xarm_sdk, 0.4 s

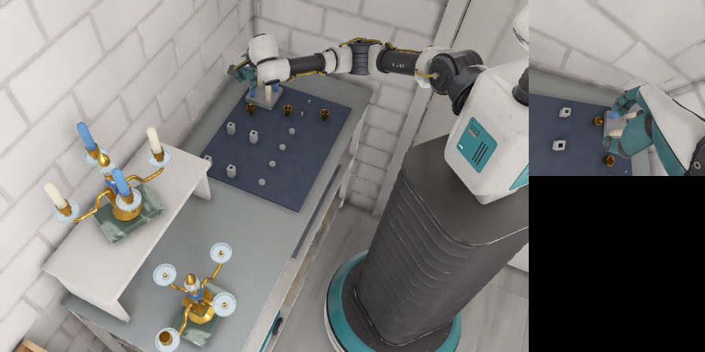R 385 -626 233, -11 2 -99, 26 -97 -5, 45, tips 15 17 124, 24 77 125, 7 77 126, -10 40 66, -22 39 59. Base. Camera 751 414 1272, -22 -53 -82, -92 39 -1
arm.set_servo_cartesian([384.6, -626.2, 233.1, -177.4, 5.8, 15.2])
arm.set_gripper_position(397)
arm.move_thumb(15.1, 16.8, 124.1)
arm.move_index(23.5, 76.7, 125.5)
arm.move_middle(6.6, 76.5, 125.6)
arm.move_ring(-10.1, 40.0, 65.7)
arm.move_little(-21.7, 39.4, 59.1)
base.move(0.0, 0.0, 0.0)

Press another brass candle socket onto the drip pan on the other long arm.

arm.set_servo_cartesian([363.8, -673.6, 147.2, -179.3, 1.8, 5.6])
arm.set_gripper_position(398)
arm.move_thumb(14.9, 16.9, 124.1)
arm.move_ring(-10.2, 40.0, 65.8)
arm.move_little(-21.5, 39.4, 58.7)
base.move(0.1, 0.1, 0.0)
